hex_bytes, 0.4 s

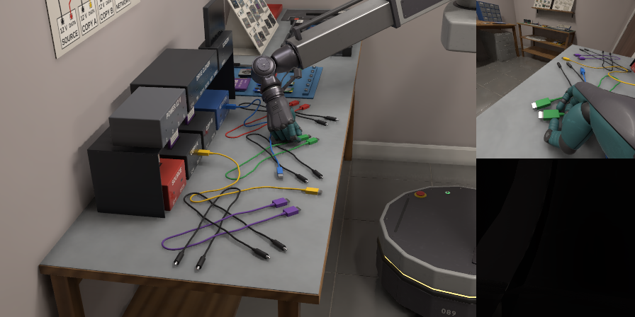R 141 780 1612, 49 87 -3, -13 4 -99, 3, tips 18 33 103, 18 67 104, 7 36 86, -9 31 77, -19 32 69. Base. Camera 777, -2 46 89, 100 4 0

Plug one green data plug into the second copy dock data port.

7FC8017FD800800800FFF80B8927B781A77E7AE8017E27C18057EA7C580E7FB7BE800800800
